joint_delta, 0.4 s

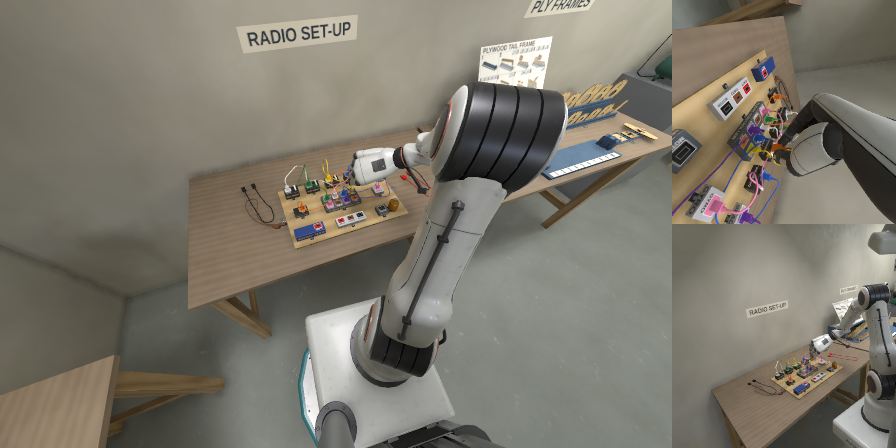R joints 32 17 114 -95 -78 23, 602 -96 128, 66 10 -75, -12 99 3, 0, tips 21 54 176, 23 82 177, 10 64 89, -14 60 80, -31 60 72. Torso joints 508. Base. Camera 11 138 715, 57 -14 -81, -25 -97 0

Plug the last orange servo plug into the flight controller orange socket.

R504538526506533430501t505534485i507465483m500500500r499500501l501500500 B500500500
